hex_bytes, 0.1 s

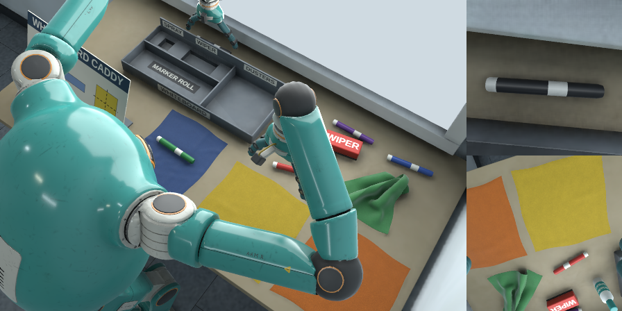R 124 930 544, -1 100 1, -66 -1 75, 126, tips 0 -75 146, 12 74 147, -12 74 147. L -35 1205 1208, 5 100 8, 85 0 -52, 126, tips 0 87 138, 12 -86 139, -12 -86 139. Base. Camera 1264, 2 85 53, 100 -3 0

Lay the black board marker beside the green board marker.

80080080080080080000080080080080080080080080080080280186F800800800000800800800800800800800800800800800800
